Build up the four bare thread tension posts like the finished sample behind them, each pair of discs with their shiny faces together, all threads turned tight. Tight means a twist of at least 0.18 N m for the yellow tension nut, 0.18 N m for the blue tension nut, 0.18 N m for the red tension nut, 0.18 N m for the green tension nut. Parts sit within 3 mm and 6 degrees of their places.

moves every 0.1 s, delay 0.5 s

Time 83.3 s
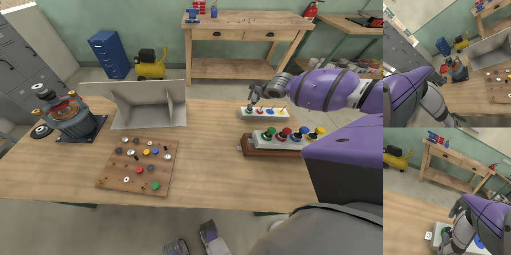C553 R570614373484599505531500595025t516519607i516574608m506544574r490540566e607538287 L382533252500600500540500408096t515512623i521394624m504394625r488393622e397504158 E476553

R454503471499488501500
R454503471500488500500
R455504471500488500500
R455505471500488500500
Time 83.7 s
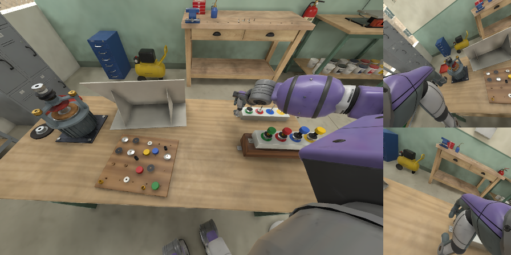C553 R549614363484599504520499598025t516519607i516574608m506544574r490540566e605542289 L382533252500600500540500408096t515512623i521394624m504394625r488393622e397504158 E476553

R455504470500488500500
R456504470499489500500e480520510
R455504470499489500500e477520511
R456504472500488500500
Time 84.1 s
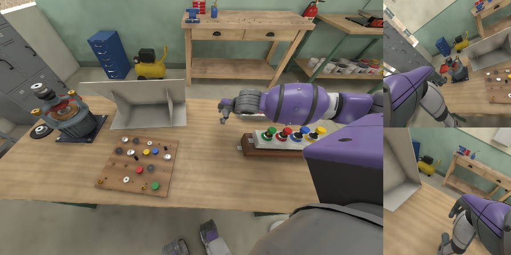C553 R529615351484599501502500600025t516519607i516574608m506544574r490540566e602547292 L382532252500600500540500408096t515512623i521394624m504394625r488393622e397504158 E476553

R455504470500488500500
R454504469500488500500
R455503470500489501500e467521508
R456504471500489501500e465518508
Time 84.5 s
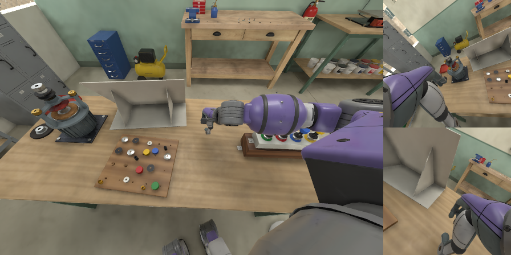C553 R510617338484599497484500599025t516519607i516574608m506544574r490540566e594556296 L382533252500600500540500408096t515512623i521394624m504394625r488393622e397504158 E476553

R456504471500488500500
R455504470500488500500
R455504470499488500500
R455504471499488500500e459512502
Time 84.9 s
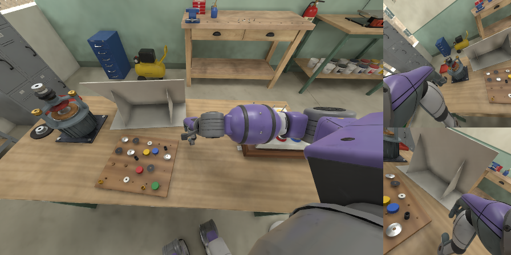C553 R490619325485599495467500595025t516519607i516574608m506544574r490540566e582566300 L382533252500600500540500408096t515512623i521394624m504394625r488393622e397504158 E476553

R454503470500489500500e457510500
R454503470500490501500e456510497
R454504469500492501500e455510494
R455505470500494500500
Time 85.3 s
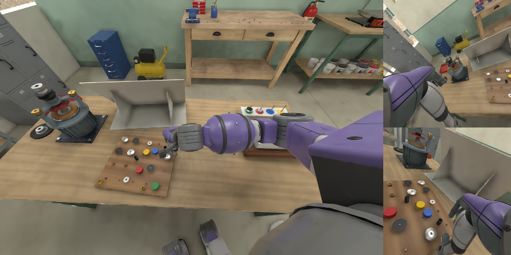C553 R471621313486599492451500587025t516519607i516574608m506544574r490540566e566574302 L382533252500600500540500408096t515512623i521394624m504394625r488393622e397504158 E476553

R458506472500496500500
R463511475
R473513482
R486513490e486504492
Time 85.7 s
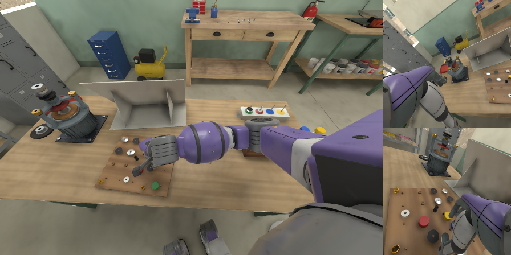C553 R451623300487599490438500578025t516519607i516574608m506544574r490540566e547580302 L382533252500600500540500408096t515512623i521394624m504394625r488393622e397504158 E476553

R495510496
R499505499
hold
hold
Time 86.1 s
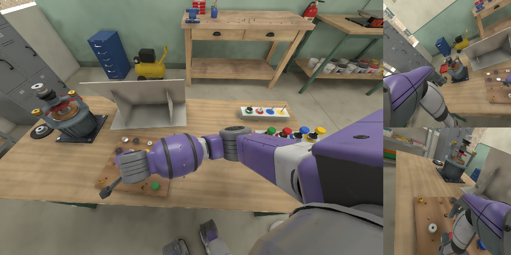C553 R433626289488599489433501574025t516519607i516574608m506544574r490540566e529584297 L382533252500600500540500408096t515512623i521394624m504394625r488393622e397504158 E476553

hold
R500501500t501504500i501496500
R501504500
R501505500
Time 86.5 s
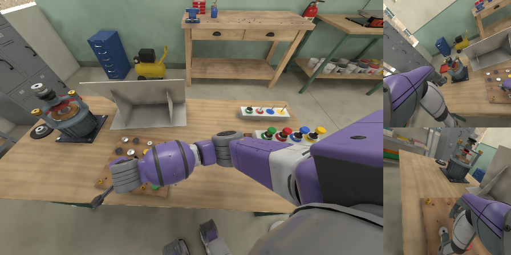C553 R429630286488599489433500574025t516519607i516574608m506544574r490540566e525585294 L382533252500600500540500408096t515512623i521394624m504394625r488393622e397504158 E476553

R501506500t500501499i500498499
R500506500t500503499i500496498m500500497r500500498
R500506500t500499500i500499500m500500501r500500501
R500505500t500501500i500498500m500499500r500500499
R501506500t500499501i500502501m500500502r500500501
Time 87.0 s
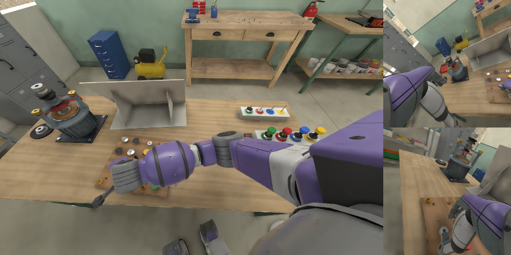C553 R429630285488599489433500574020t517522607i517571608m506544574r490540566e525585294 L382533252500600500540500408096t515512623i521394624m504394625r488393622e397504158 E476553

R501506500
R500506500
R500506500
R500505499
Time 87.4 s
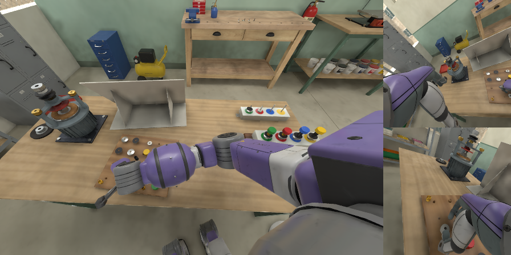C553 R430633286488599489433500574016t517525606i517568607m506544573r490540565e525586293 L382533252500600500540500408096t515512623i521394624m504394625r488393622e397504158 E476553

R500505500
R500504500
R500503500
hold
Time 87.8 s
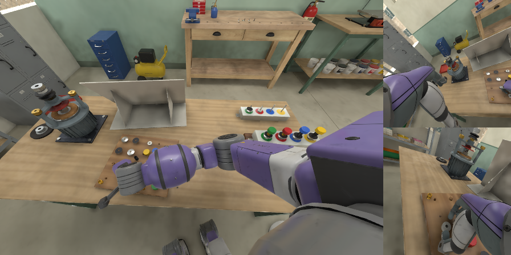C553 R430635286488599489433500574018t517524607i517570608m506544575r490540566e526587293 L382533252500600500540500408096t515512623i521394624m504394625r488393622e397504158 E476553

hold
hold
Rt500505500i500495500
hold
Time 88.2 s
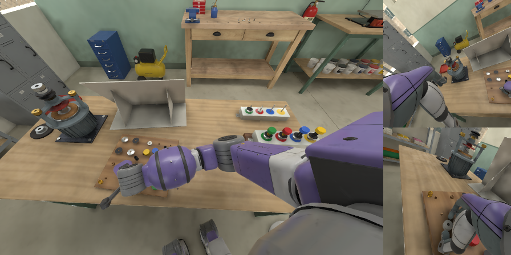C553 R430638285488599489433500574018t517524607i517570608m506544575r490540566e526587292 L382533252500600500540500408096t515512623i521394624m504394625r488393622e397504158 E476553

Ri500495500
Ri501495500
Rt501502500i501495500
Ri501495500
Rt500500499i500499499m500500499
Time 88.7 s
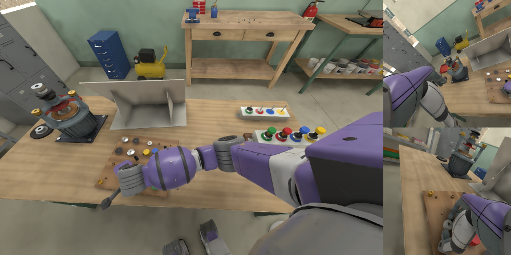C553 R430638285488599489433500574014t517526607i517567608m506544575r490540566e526587292 L382533252500600500540500408096t515512623i521394624m504394625r488393622e397504158 E476553

Rt500502498i500497498m500500497r500500497
R500499500
R500496500t500504498i500496498m500500497r500500497
R500493500m500500497r500500497
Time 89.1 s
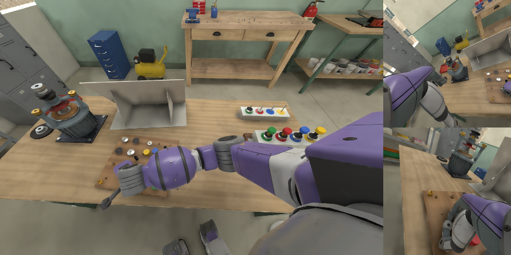C553 R430638285488599489433500574009t517529607i518562608m506544575r490540566e526587292 L382533252500600500540500408096t515512623i521394624m504394625r488393622e397504158 E476553

R500491500t500503499m500500497
R500489501i501495498m500500497r500500497e498495505
R500488501e498494506
R500489500m500500497r500501498
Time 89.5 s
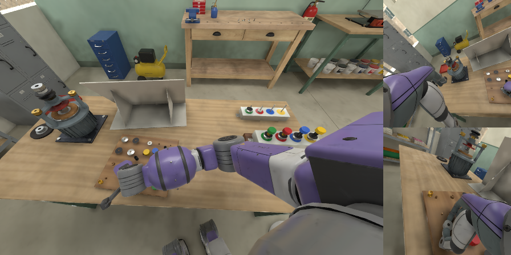C553 R430637285488599489433500574008t517530606i518562608m506544572r490540563e526587292 L382533252500600500540500408096t515512623i521394624m504394625r488393622e397504158 E476553

R500490499
R499493500
Rm500501498r500501499
hold
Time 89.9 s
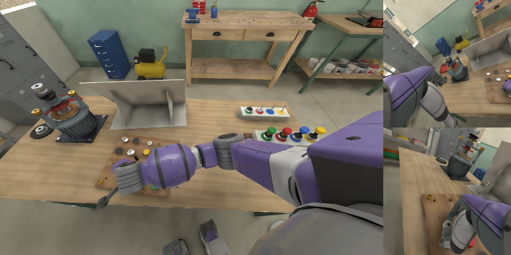C553 R430633286488599489433500574008t517530607i518562608m506544568r490540560e526586293 L382533252500600500540500408096t515512623i521394624m504394625r488393622e397504158 E476553

hold
Re502505495
Re504514484
Re505519475
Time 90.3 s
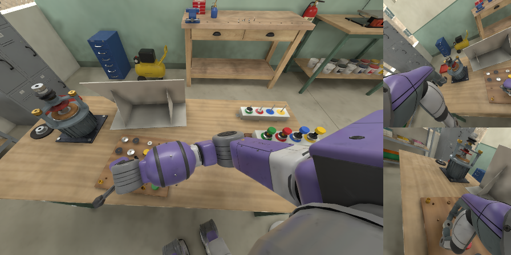C553 R430630286488599489433500574008t517530607i518562608m506544566r490541558e525585294 L382533252500600500540500408096t515512623i521394624m504394625r488393622e397504158 E476553

Re504520471
Re502519470
Re501516471
hold
hold
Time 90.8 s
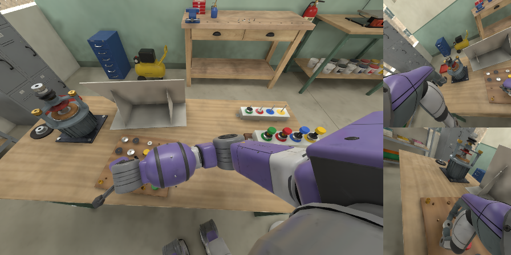C553 R430630286488599489433500574008t517530607i518562608m506545564r490542558e526588291 L382533252500600500540500408096t515512623i521394624m504394625r488393622e397504158 E476553

hold
hold
hold
R503494501
